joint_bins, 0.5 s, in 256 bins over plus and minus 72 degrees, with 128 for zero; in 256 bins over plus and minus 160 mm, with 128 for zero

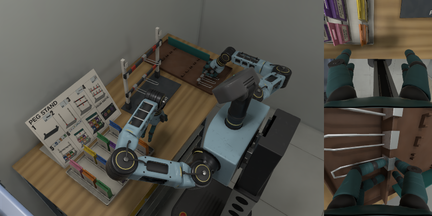R joints 120 113 -126 107 77 -62 -1, 401 -540 804, 41 -1 -91, 91 -1 41, 9, tips 19 8 120, 19 34 133, -19 43 131, -19 7 118. L joints 118 41 -98 122 -69 84 -9, 366 85 974, 6 -5 -100, 2 -100 5, 112, tips 19 66 131, 19 -66 131, -19 -66 131, -19 66 131. Torso joints 600. Base. Camera -84 669 2015, 36 -52 -77, -82 -58 0

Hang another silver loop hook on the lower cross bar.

128 128 128 128 128 128 128 0 127 132 128 128 126 128 128 128 128 128 128 128 128 128 128 128 128 128 128 255 128 128 128 128 128 128 128 128 128 128 128 128 128 128 128 128
